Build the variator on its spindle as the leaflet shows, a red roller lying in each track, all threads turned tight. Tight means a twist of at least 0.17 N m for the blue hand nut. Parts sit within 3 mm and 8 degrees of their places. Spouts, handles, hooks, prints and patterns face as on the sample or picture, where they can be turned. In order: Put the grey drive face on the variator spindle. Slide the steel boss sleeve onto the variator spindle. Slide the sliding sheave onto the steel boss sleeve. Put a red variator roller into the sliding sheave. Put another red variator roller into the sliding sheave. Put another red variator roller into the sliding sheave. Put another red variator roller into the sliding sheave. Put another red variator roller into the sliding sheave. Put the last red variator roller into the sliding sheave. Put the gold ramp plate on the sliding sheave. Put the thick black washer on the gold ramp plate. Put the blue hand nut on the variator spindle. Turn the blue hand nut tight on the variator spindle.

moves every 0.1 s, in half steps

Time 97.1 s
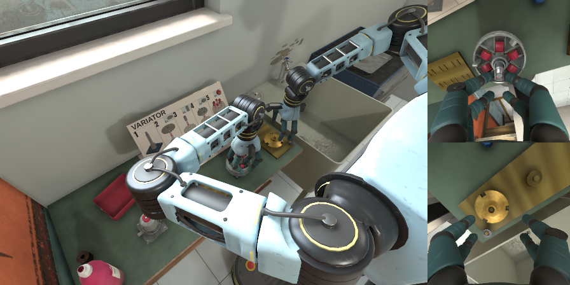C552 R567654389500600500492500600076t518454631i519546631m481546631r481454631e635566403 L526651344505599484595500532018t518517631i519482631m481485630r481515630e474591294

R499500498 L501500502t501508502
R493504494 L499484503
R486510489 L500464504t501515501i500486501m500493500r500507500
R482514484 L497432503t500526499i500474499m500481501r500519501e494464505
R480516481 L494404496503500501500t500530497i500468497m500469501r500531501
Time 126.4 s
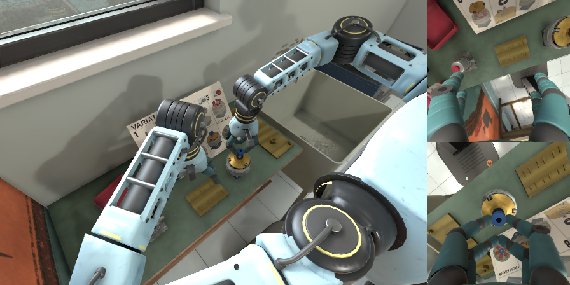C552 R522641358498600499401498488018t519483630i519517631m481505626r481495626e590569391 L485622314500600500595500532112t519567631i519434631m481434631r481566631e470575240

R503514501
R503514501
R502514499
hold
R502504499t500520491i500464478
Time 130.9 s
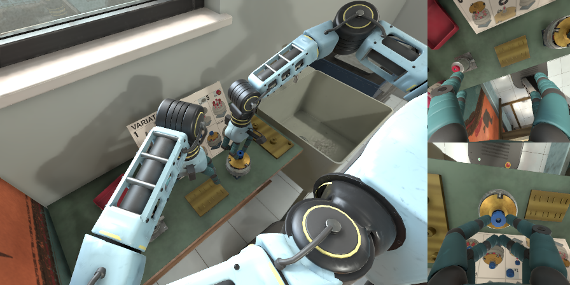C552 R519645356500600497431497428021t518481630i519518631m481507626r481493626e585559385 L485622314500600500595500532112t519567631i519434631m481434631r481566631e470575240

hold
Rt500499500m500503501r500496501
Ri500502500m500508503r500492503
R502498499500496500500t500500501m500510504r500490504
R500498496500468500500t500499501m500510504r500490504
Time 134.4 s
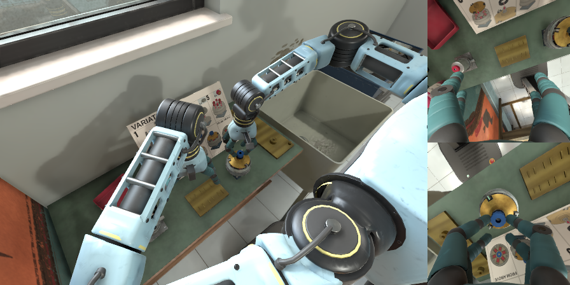C552 R522645358500600500402500479022t518481631i519519631m481519631r481480631e589571390 L485622314500600500595500532112t519567631i519434631m481434631r481566631e470575240

Rt500499500i500499500m500496501r500504501
Ri500500499r500504501
Rt500514495i500481492m500484493r500517493
Rt500527488i500463479m500467480r500533480
Rt500534480i500454465m500460467r500540467
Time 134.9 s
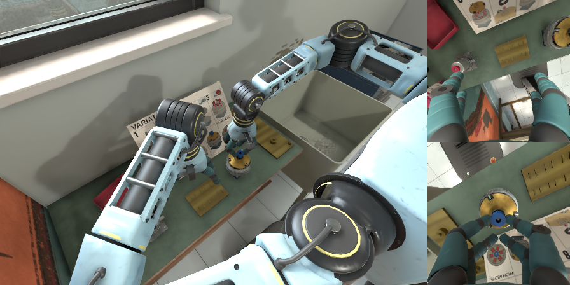C552 R522645358500600500403500476018t518482631i519517631m481506627r481494627e589571390 L485622314500600500595500532112t519567631i519434631m481434631r481566631e470575240

R502498499t500531482i500456468m500470476r500529476
R502498499500506500500t500529484i500458471m500473480r500527480
R506498499500532500500t500528485i500458472
R511498499500564500500m500473481r500526481
R517498499500602500500e506488504
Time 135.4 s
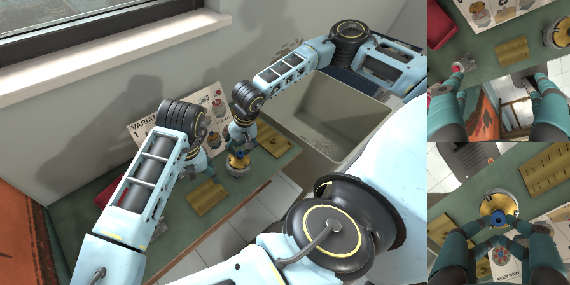C552 R522645358500600500401500485017t518483630i519517631m481505626r481495626e589571391 L485622314500600500595500532112t519567631i519434631m481434631r481566631e470575240

R522498494500628500500
R523498492498642501500
R522498486498648501500
R519498483498650501500t501528486i500459473m500474481r500526482
R515498480500650500500
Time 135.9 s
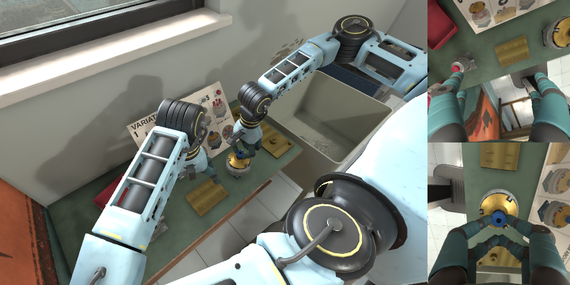C552 R526645356500600500436500577017t518483630i519517631m481505626r481495626e591568392 L485622314500600500595500532112t519567631i519434631m481434631r481566631e470575240

R510498478500650500500e496488495
R504498476498650501500t500527486i500460474m500475482r500525482e490490492
R500498476498650501500m500475483r500525483e486490489
R494498477498650501500t500526487i500461475m500476483r500524483e483490486
R490498478500650500500e483494486
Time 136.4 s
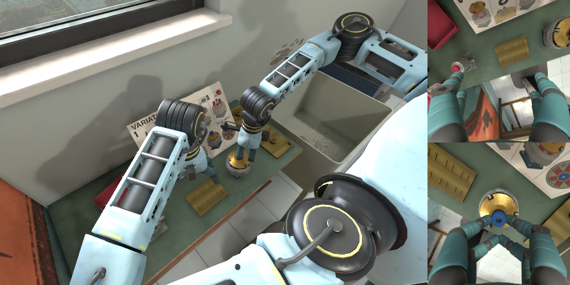C552 R527645351500600500537500593017t519483630i519517631m481505626r481495626e589566390 L485622314500600500595500532112t519567631i519434631m481434631r481566631e470575240

R485498481500650500500e479496483
R483498486501648502500e478492481
R480498489501648502500e482496484
R478498495499650503500e482496484
R478498499499650503500e485498487
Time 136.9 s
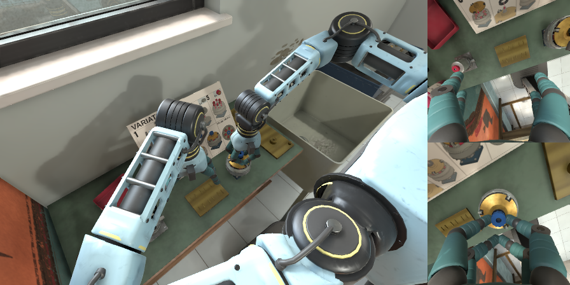C552 R523645348500600500599500511017t519483630i519517631m481505626r481495626e585565387 L485622314500600500595500532112t519567631i519434631m481434631r481566631e470575240

R478498506499648503500e484492485
R480498509500648500500
R482498515500648500500
R486498517500648500500
R492498521501648502500
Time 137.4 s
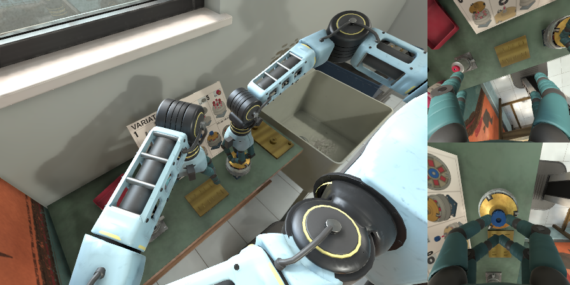C552 R519645350500600500566500425017t519483630i519517631m481505626r481495626e583563384 L485622314500600500595500532112t519567631i519434631m481434631r481566631e470575240

R495498522501648502500
R502498523500650500500
R506498523500646500500
R509498520500632500500
R511498515500612500500
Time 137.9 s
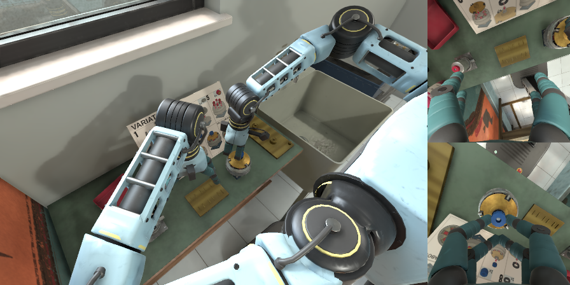C552 R518645355500600500457500410017t519483630i519517631m481505626r481495626e583561384 L485622314500600500595500532112t519567631i519434631m481434631r481566631e470575240

R509498509500574500500
hold
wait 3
Rt500520491i501468482m500481488r500519488
Rt500507498i500488496m500493497r500507497
Rt500499500i500501500m500501500r500499500
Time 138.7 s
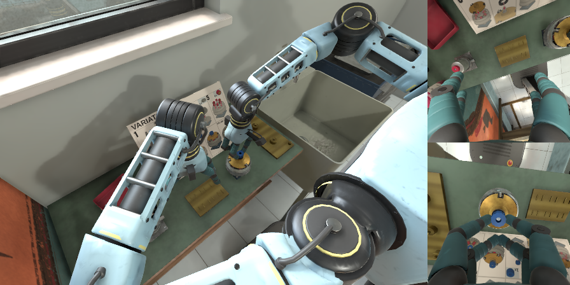C552 R519645356500600500431500428018t519482630i519517631m481505627r481495627e584559385 L485622314500600500595500532112t519567631i519434631m481434631r481566631e470575240

Rt500497500i500503500m500503500r500497500
Rt500496500i500505500m500504500r500496500
hold
Ri500502500
Ri500501500m500509502r500491502
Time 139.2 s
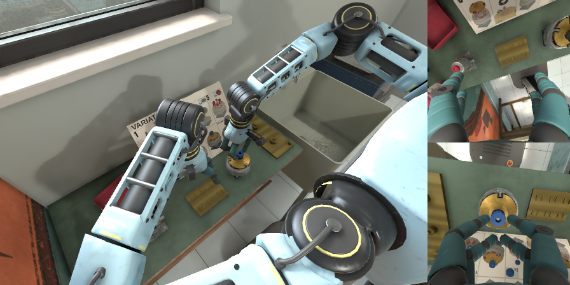C552 R519645356500600500431500428028t519478631i519522631m481510627r481490627e584559385 L485622314500600500595500532112t519567631i519434631m481434631r481566631e470575240

R502498499500496500500i500501500m500511503r500489503
R500498496500470500500m500511503r500489503
R498498490501436502500
R495500485501398502500m500504501r500496501
R495500480500374500500m500503501
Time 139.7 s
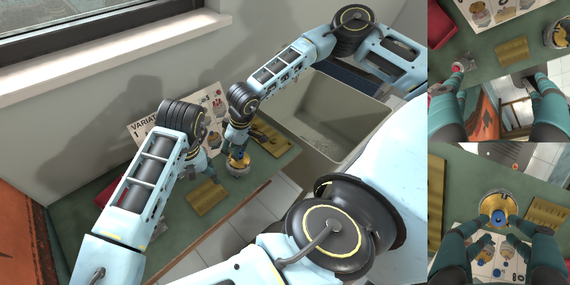C552 R519645355500600500455500411029t519478631i519523631m481521630r481479630e584561385 L485622314500600500595500532112t519567631i519434631m481434631r481566631e470575240

R499498478502360499500r500498501
R503498477500354500500
R509498476501352502500e497506499
R512500479500352500500
R518500481500352500500
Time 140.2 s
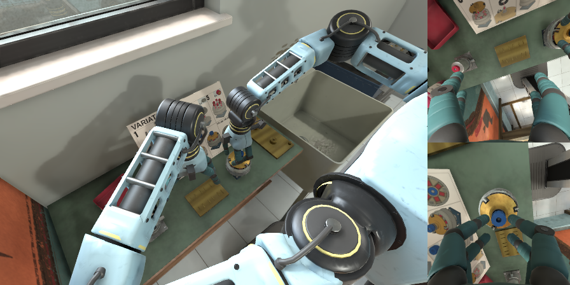C552 R519645351500600500554500416029t519477631i519523631m481523631r481477631e583563384 L485622314500600500595500532112t519567631i519434631m481434631r481566631e470575240

R521500484500352500500
R524498489500352500500
R526498495501352502500
R526498499501352502500
R526500504500352500500
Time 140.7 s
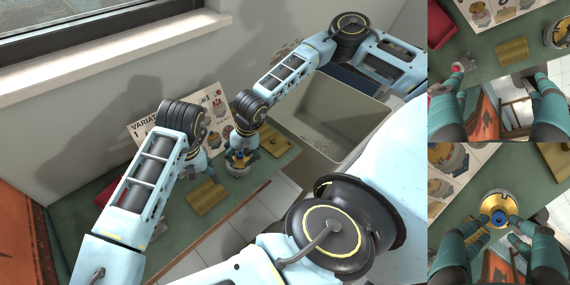C552 R523645349499600500600501507029t519477631i519523631m481523631r481477631e585565387 L485622314500600500595500532112t519567631i519434631m481434631r481566631e470575240

R524500509502350499500
R521500512502350499500
R518500516500352500500
R515498519500352500500
R510498522500352500500e517502512
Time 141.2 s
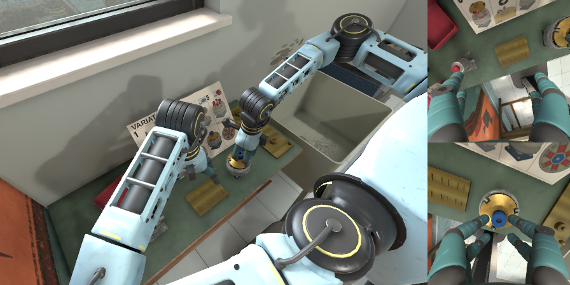C552 R527645351500600500551500586029t519477631i519523631m481523631r481477631e589567390 L485622314500600500595500532112t519567631i519434631m481434631r481566631e470575240

R505498524500352500500e513502509
R499500522500352500500e507506506
R495500522502352499500e503506503
R491500519500350500500
R486498517501350502500
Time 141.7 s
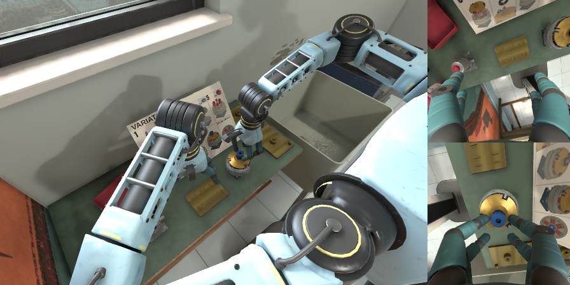C552 R527645356500600500449500586029t519477631i519523631m481523631r481477631e591568391 L485622314500600500595500532112t519567631i519434631m481434631r481566631e470575240

R483498512500352500500
R482498508501354502500
R482500504502368499500
R485500500500388500500t500504500i500495500m500495500r500505500
R491498500500422500500
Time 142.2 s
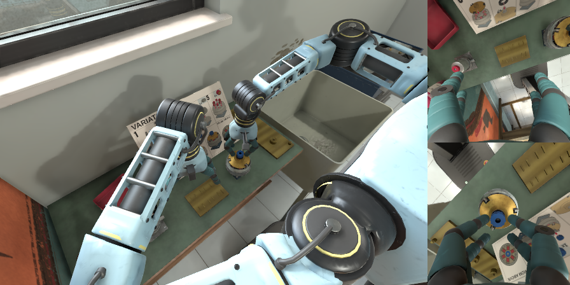C552 R522645358500600500400500493028t519478631i519522631m481522631r481477631e589571390 L485622314500600500595500532112t519567631i519434631m481434631r481566631e470575240

R496498500501454502500t500504500r500505500
Rt500499500i500495500m500495500r500505500
Rt500505498i500492497m500492497r500509497
Rt499519492i500473487m500474487r500527487
Rt499530484i500459472m500461473r500539472
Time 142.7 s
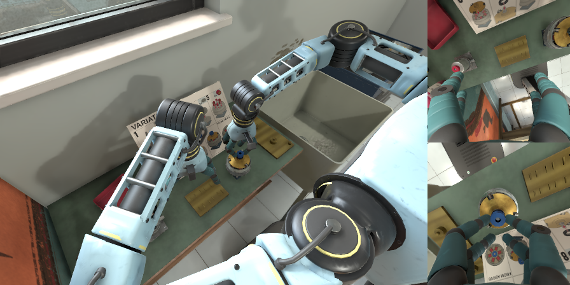C552 R521645358499600500404500473019t519481630i519517630m481510628r481491628e588571390 L485622314500600500595500532112t519567631i519434631m481434631r481566631e470575240

Rt500532481i500456466m500464471r500536470
Rt500532482i500455466m500468475r500532474
R504498500500518500500
R509498500500548500500
R515498500500584500500
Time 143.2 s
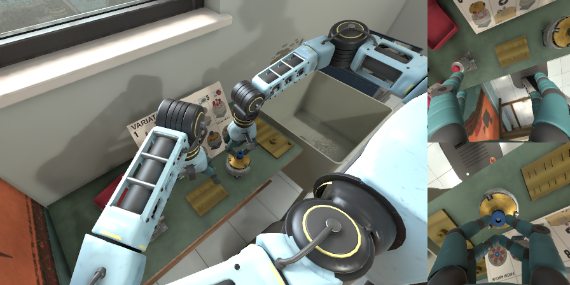C552 R522645358499600500402499482017t518483629i519516630m481505626r481495626e589571390 L485622314500600500595500532112t519567631i519434631m481434631r481566631e470575240

R521498497498616501500e510490507
R523498494498636501500e506486504
R524498489498646501500
R521498484498648501500
R518498481497650499500
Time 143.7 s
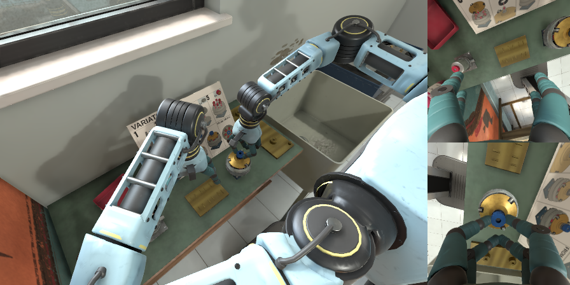C552 R526645357499600500420499560017t518483629i519516630m481505626r481495626e591568392 L485622314500600500595500532112t519567631i519434631m481434631r481566631e470575240

R512498479497650499500
R509498476498650501500
R502498475500650500500e486488489
R497498475500650500500
R492498477498650501500
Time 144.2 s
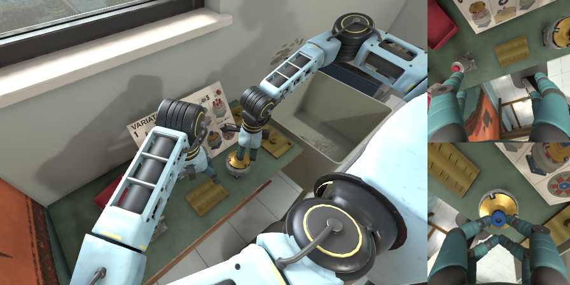C552 R527645352500600501526500597017t518483629i519516630m481505626r481495626e589567390 L485622314500600500595500532112t519567631i519434631m481434631r481566631e470575240

R488498479498650501500
R484498483498648501500t501531483i499455465
R481498487498648501500
R479498492501650502500
R477498497501650502500
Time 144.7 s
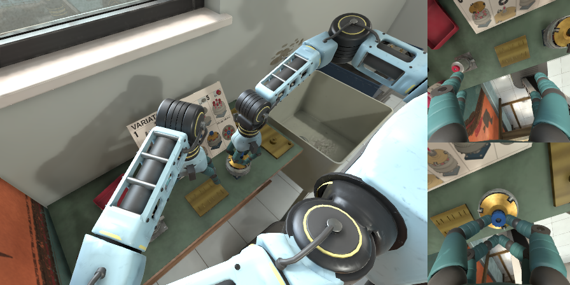C552 R524645349500600500597500523017t519483629i519516630m481505626r481495626e585566387 L485622314500600500595500532112t519567631i519434631m481434631r481566631e470575240

R477498502501650502500e484488483
R477498508499650503500
R480498514499650503500
R483498516500648500500
R488498521500648500500
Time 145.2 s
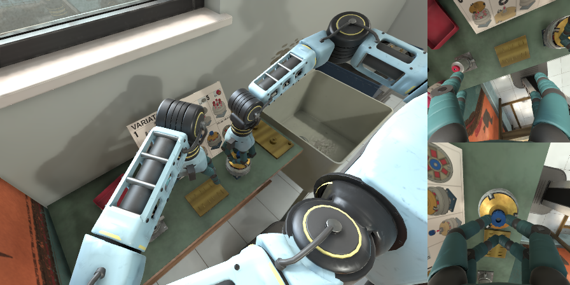C552 R519645350500600500566500425017t519483629i519516630m481505626r481495626e583564385 L485622314500600500595500532112t519567631i519434631m481434631r481566631e470575240

R493498523500648500500
R497498523501650502500
R503498525501650502500
R508498523500640500500
R510498517500624500500e504480498
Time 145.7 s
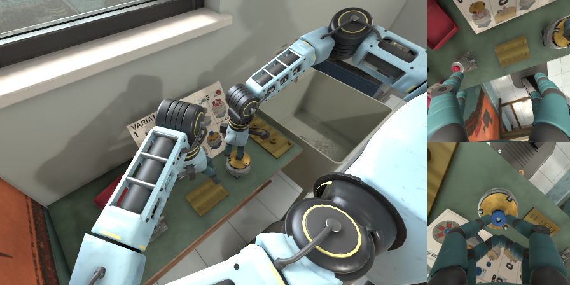C552 R518645355499600500466500406017t519483629i519516630m481505626r481495626e583562385 L485622314500600500595500532112t519567631i519434631m481434631r481566631e470575240

R510498513500594500500
R508498507500556500500
hold
hold
hold
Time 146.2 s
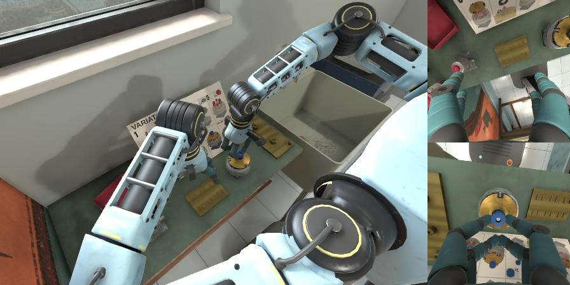C552 R519645356499600500430499428017t519483629i519516630m481505626r481495626e584559385 L485622314500600500595500532112t519567631i519434631m481434631r481566631e470575240

hold
Rt500517493i499473486m500482489r500518489
Rt500499500i500499500m500499500r500499500
Rt500498500i500502500m500502500r500498500
R502498499t500496500i500504500m500504500r500496500
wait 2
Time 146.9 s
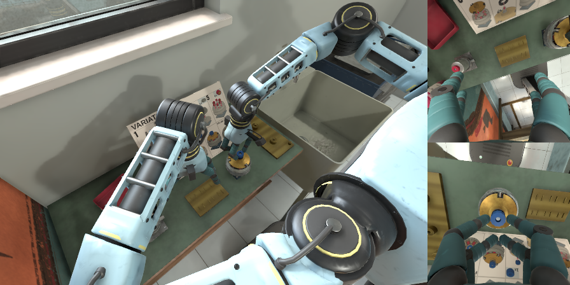C552 R519645356500600500431500428026t519478630i519520631m481509626r481491627e584559385 L485622314500600500595500532112t519567631i519434631m481434631r481566631e470575240

Ri500502500m500508502r500493502
Rt499500501m500510503r500490503
R501498497500482500500i500502500m500511503r500489503
R499498494500452500500t499499501m500508503r500492502
R497498488500416500500m500506502r500494502
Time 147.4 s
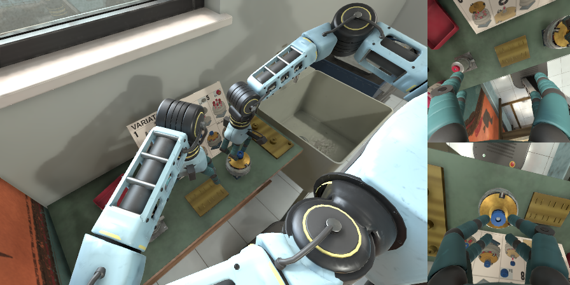C552 R519645356500600500442500418029t518478631i519523631m481520630r481480630e584560384 L485622314500600500595500532112t519567631i519434631m481434631r481566631e470575240

R496500482500386500500
R496500477501366502500
R500500476503356501500
R506500475501352502500
R510498478500352500500
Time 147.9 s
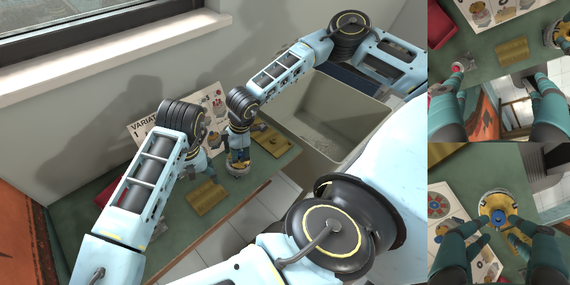C552 R518645352500600500525500403029t518477631i519523631m481522631r481477631e583563384 L485622314500600500595500532112t519567631i519434631m481434631r481566631e470575240

R516498482500352500500
R519498483502352499500
R523498487501352502500
R524500491500352500500
R527500496500352500500
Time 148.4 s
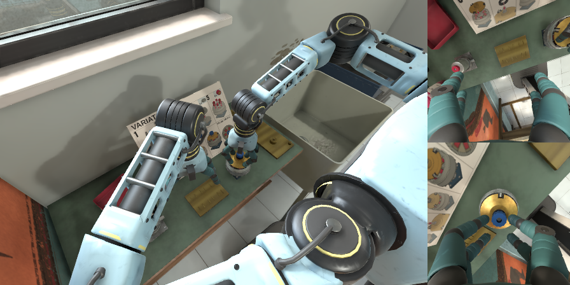C552 R522645349500600500599500486029t518477631i519523631m481522631r481477631e584565386 L485622314500600500595500532112t519567631i519434631m481434631r481566631e470575240

R527500501502352499500e515504513
R525498506500352500500e517500514
R522498510500352500500
R520498515500352500500
R517500519500352500500
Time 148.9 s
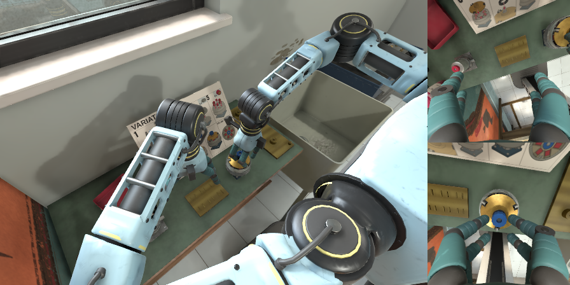C552 R526645350500600500568500573029t518477631i519523631m481522631r481477631e588566389 L485622314500600500595500532112t519567631i519434631m481434631r481566631e470575240

R512500521500352500500
R508500523500350500500
R502498523501350502500
R497498523501352502500
R492498521501352502500e503504503
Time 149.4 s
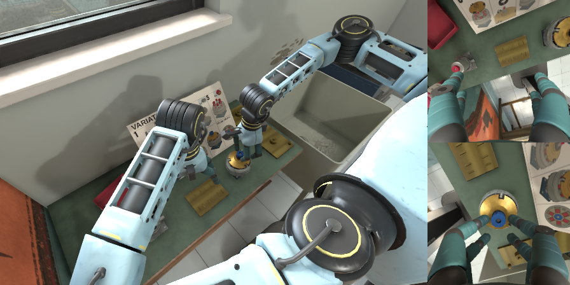C552 R527645355499600500458500591029t518477631i519523631m481522631r481477631e591568392 L485622314500600500595500532112t519567631i519434631m481434631r481566631e470575240

R489500518502352499500e494504496
R485500516502352499500e494504496
R483500510502352499500
R481498506500360500500
R483498501500374500500
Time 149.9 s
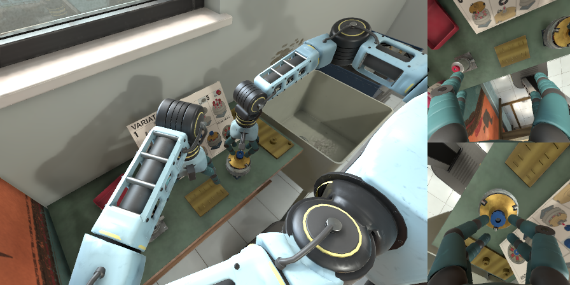C552 R523645358500600500400500509029t518477631i519523631m481522631r481477631e590570391 L485622314500600500595500532112t519567631i519434631m481434631r481566631e470575240

R487498500500404500500t500504500i500496500m500496500r500505500
R493498499501440502500
R499500498501470502500t500504500m500496500r500505500
Rt500499500i500496500m500496500r500505500
R502500499500496500500i500496500m500496500
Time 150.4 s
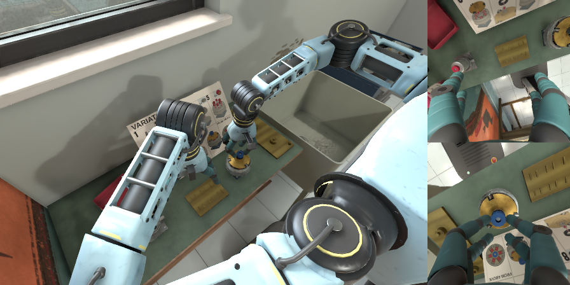C552 R521645358499600500404500474023t518480631i519519631m481518631r481483631e588571390 L485622314500600500595500532112t519567631i519434631m481434631r481566631e470575240

Rt500501500i500501500m500499500r500501500
Rt500514495i500482493m500483493r500518492
Rt500526488i500465480m500466480r500534479
Rt500533480i500455466m500458467r500542466
Rt500532482i500456467m500468474r500532473
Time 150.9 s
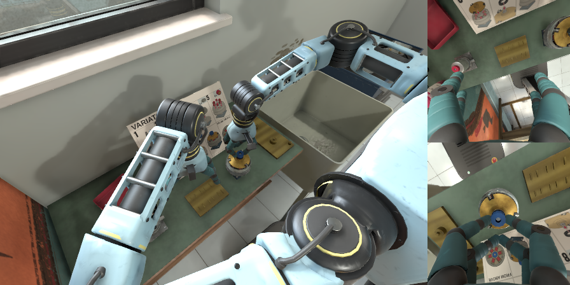C552 R521645358500600500404500473017t518483629i519516630m481505626r481496626e588571390 L485622314500600500595500532112t519567631i519434631m481434631r481566631e470575240

R504498500500518500500m500468474
R509498500500548500500i500456466r500532473
R515498500500584500500
R521498497500616500500
R523498494500636500500e509486505
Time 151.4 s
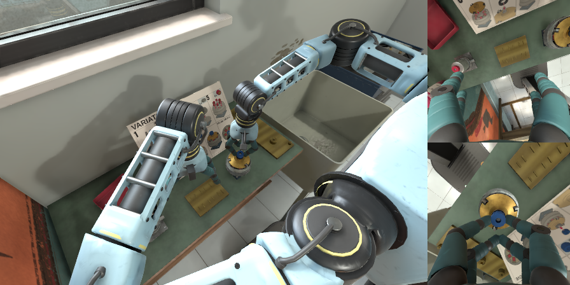C552 R524645358500600500402500522017t518483630i519516630m481505626r481496626e590570391 L485622314500600500595500532112t519567631i519434631m481434631r481566631e470575240

R524498489498646501500
R519498485498648501500
R518498481498650501500
R512498479500650500500
R507498477500650500500
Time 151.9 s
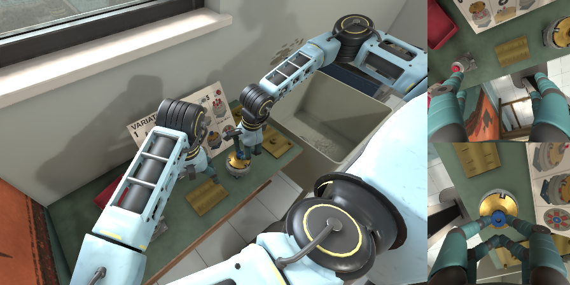C552 R527645355500600500472499596017t518483630i519516630m481505626r481496626e591568392 L485622314500600500595500532112t519567631i519434631m481434631r481566631e470575240

R502498475498650501500
R497498475498650501500e486490489
R492498477498650501500
R488498479498650501500
R484498483500650500500
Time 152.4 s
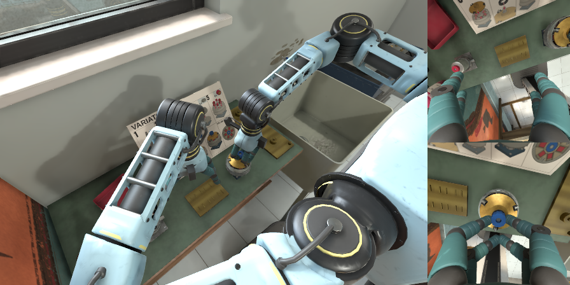C552 R526645350500600500572500570017t518483629i519517630m481505626r481496626e588566389 L485622314500600500595500532112t519567631i519434631m481434631r481566631e470575240

R481498487500650500500
R479498492501650502500t501530483r500531474
R477498497501650502500
R477498502499650503500
R477498508499650503500e487488486
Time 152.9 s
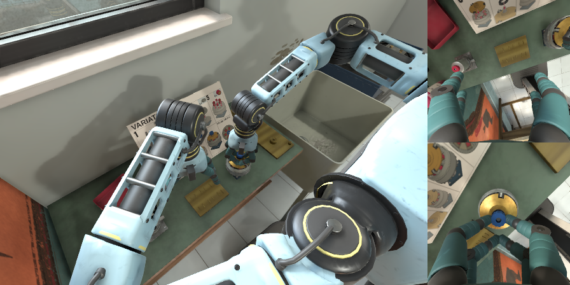C552 R521645349500600500595500469017t519483629i519517630m481505626r481496626e584566386 L485622314500600500595500532112t519567631i519434631m481434631r481566631e470575240

R480498514499650503500
R483498516500648500500
R488498521500648500500
R493498523500650500500
R498498525501650502500
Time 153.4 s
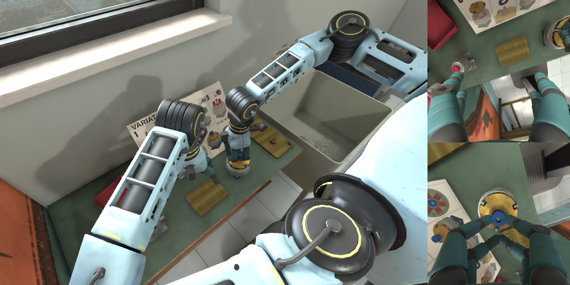C552 R518645352500600500518500402017t519483629i519516630m481505626r481496626e583564384 L485622314500600500595500532112t519567631i519434631m481434631r481566631e470575240

R505498524500650500500
R507498521500640500500
R510496517500624500500
R510496513500594500500
R508496507502556499500
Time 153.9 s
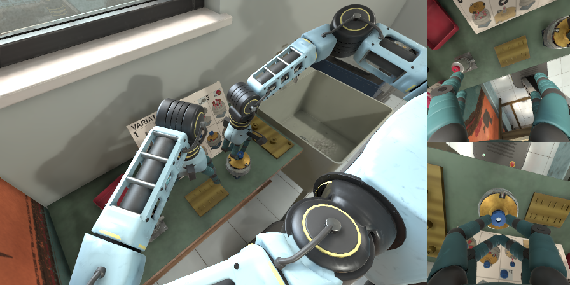C552 R519645356500600500435499424017t519483630i519516630m481505626r481496626e584561385 L485622314500600500595500532112t519567631i519434631m481434631r481566631e470575240

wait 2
R502498499500500500500
hold
Rt500524489i500463477m500474482r500525482
Rt500508497i500486494m500491495r500509495
Rt500499500i500501500m500501500r500499500
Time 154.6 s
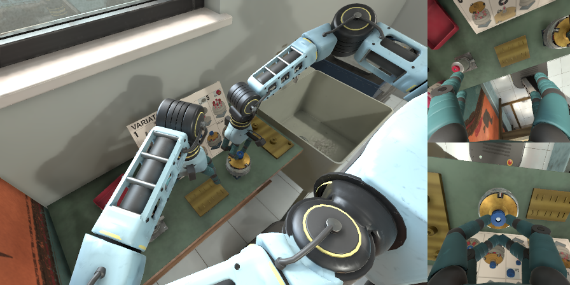C552 R519645356500600500430500428019t519482630i519517630m481506627r481495627e584560385 L485622314500600500595500532112t519567631i519434631m481434631r481566631e470575240

Rt500497500i500503500m500503500r500497500
Rt500497500i500504500m500504500r500496500
hold
hold
Rm500507502r500492502
R502498499500494500500i500502500m500510503r500489503
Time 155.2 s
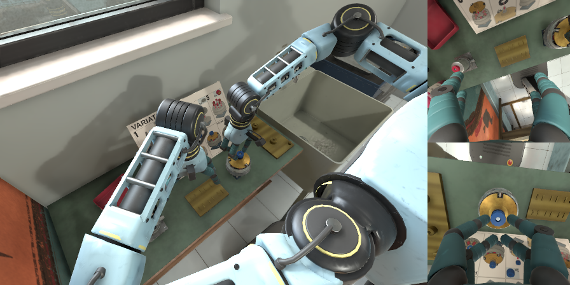C552 R519645356500600500430500428026t519478630i519521630m481511627r481490627e584560385 L485622314500600500595500532112t519567631i519434631m481434631r481566631e470575240

R500498496500468500500t500499501m500510504r500489504
R498498490500436500500m500508503r500492503
R495500485500400500500i500501501r500495502
R495498480500374500500r500497501
R499500478500360500500m500502500r500498500
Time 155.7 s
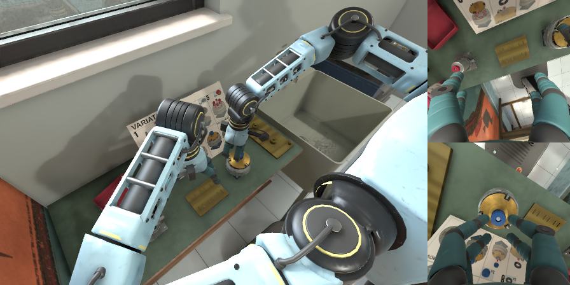C552 R518645355500600500463500407029t519477631i519523631m481522631r481479631e583562384 L485622314500600500595500532112t519567631i519434631m481434631r481566631e470575240

R504500476501354502500
R509498476501352502500r500499500
R514498478500350500500
R518498481500350500500
R520500486500352500500
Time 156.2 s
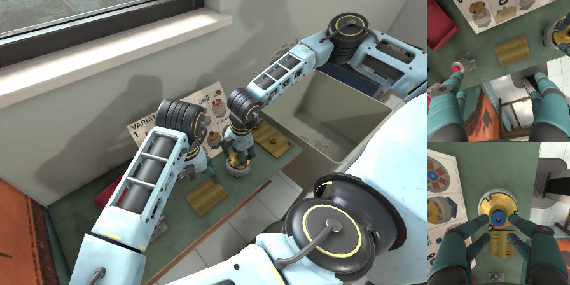C552 R519645350500600500563500422030t519477631i519523631m481523631r481477631e583565385 L485622314500600500595500532112t519567631i519434631m481434631r481566631e470575240

R522500490500352500500e508502507
R525500493500352500500
R525498497501352502500
R526498504501352502500
R524498509500352500500
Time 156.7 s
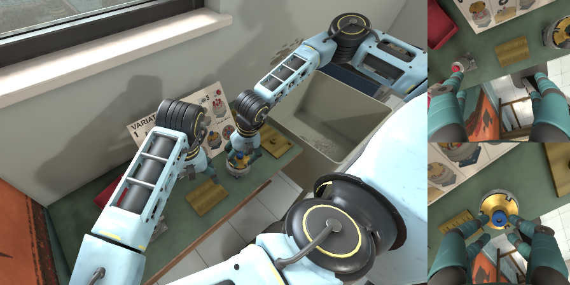C552 R523645349500600500598500518030t519477631i519523631m481523631r481477631e586566388 L485622314500600500595500532112t519567631i519434631m481434631r481566631e470575240

R522500514502350499500
R519500518502350499500
R515500519500350500500
R510498522500352500500
R506498522500352500500
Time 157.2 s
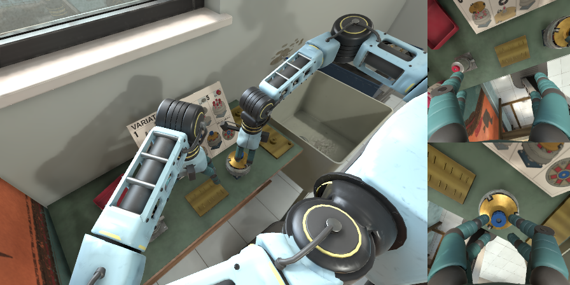C552 R527645352500600500520500598030t519477631i519523631m481523631r481477631e590568391 L485622314500600500595500532112t519567631i519434631m481434631r481566631e470575240

R499498522500352500500
R495500522500352500500e503504503
R491500519500350500500
R488500517501350502500
R483498512501350502500
